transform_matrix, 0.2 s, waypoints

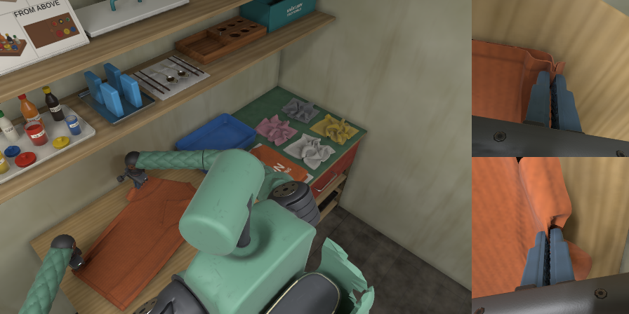R 944 -159 76, 16 3 -99, 97 20 16, 3. L 782 281 38, 15 2 -99, 97 21 15, 4. Base. Camera -222 316 1440, 49 -51 -71, -71 -70 0
right matrix: -0.201 0.967 0.158 0.944 0.980 0.199 0.030 -0.159 -0.002 0.161 -0.987 0.076; gripper: 0.003
left matrix: -0.211 0.966 0.152 0.782 0.978 0.210 0.022 0.281 -0.011 0.153 -0.988 0.038; gripper: 0.004
base: 0.000 0.000 0.000

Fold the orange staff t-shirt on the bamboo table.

right matrix: -0.201 0.954 0.224 0.912 0.980 0.195 0.047 -0.167 0.001 0.229 -0.973 0.107; gripper: 0.000
left matrix: -0.210 0.950 0.232 0.767 0.978 0.206 0.039 0.279 -0.011 0.235 -0.972 0.050
